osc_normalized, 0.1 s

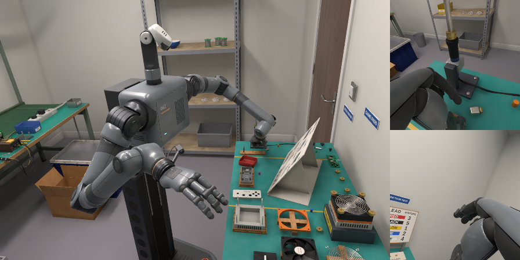R 500 -416 442, 68 -2 -74, 66 -42 62, 96, tips 17 -13 122, 29 106 123, 6 107 125, -18 107 121. L 346 586 46, 30 35 -89, 89 -43 13, 10, tips 17 -28 124, 25 -65 125, 6 -44 75, -13 -41 66. Base. Camera 759 -889 910, -46 77 -44, 87 48 -8

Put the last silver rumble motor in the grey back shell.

[0.000, 0.000, 0.000, 0.000, 0.000, 0.000, -1.00, 0.000, 0.000, 0.000, 0.000, 0.000, 0.000, 0.000, 0.000, 0.000, 0.000, 0.000, 0.000, -0.001, 0.002, -0.004, 0.006, 0.000, -0.006, 0.80, 0.000, 0.000, 0.000, 0.000, 0.000, 0.000, 0.000, 0.000, 0.000, 0.000, 0.000, 0.000, 0.000, 0.000, 0.000]
